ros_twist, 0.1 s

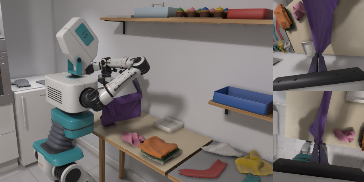R 275 -41 1017, 0 4 -100, 0 -100 -4, 3. L 611 -38 1016, 14 -47 -87, 8 88 -47, 4. Base. Camera -647 -1195 1514, 70 66 -28, 69 -72 4

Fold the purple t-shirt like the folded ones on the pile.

right_twist: {linear: {x: 0.001, y: -0.043, z: 0.107}, angular: {x: 0.06, y: -0.01, z: 0.00}}
right_gripper: {position: 0.000}
left_twist: {linear: {x: -0.002, y: -0.035, z: 0.113}, angular: {x: -0.26, y: -0.04, z: -0.03}}
left_gripper: {position: 0.000}
cmd_vel: {linear: {x: 0.000, y: 0.000}, angular: {z: 0.00}}
